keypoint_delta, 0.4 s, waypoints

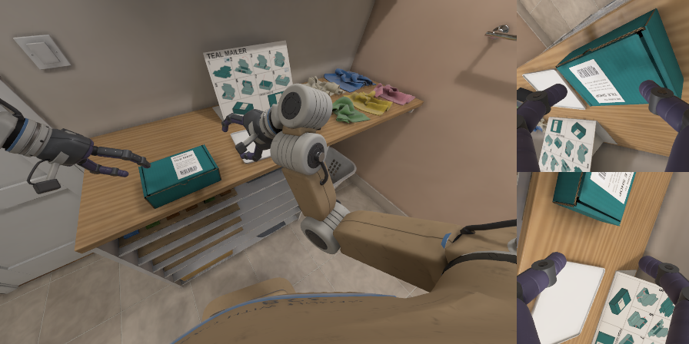R -62 303 370, -59 67 45, -53 -74 41, 70, tips 0 -43 146, 0 43 147. L -309 316 283, 44 84 33, -89 45 5, 69, tips 0 43 146, 0 -43 146. Base. Camera 482, 0 76 65, 100 0 0

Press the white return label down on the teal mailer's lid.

R500500500503504498498497502t500500500i500500500 L449485461497502499505498499t500500500i500500500 B500500500
